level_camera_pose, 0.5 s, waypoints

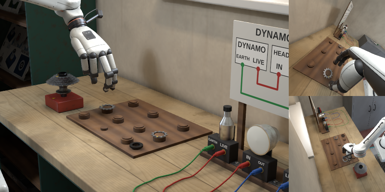R -150 465 1567, 7 100 5, 59 0 -81, 75, tips 21 18 177, 33 115 178, 9 114 178, -14 57 94, -30 55 85. Camera 581, 0 31 95, 100 1 0
R462616642507600505559500419075t500500500i500500500m500500500r500500500l500500500

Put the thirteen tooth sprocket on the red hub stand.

R467626639500600499559499419075r500500499
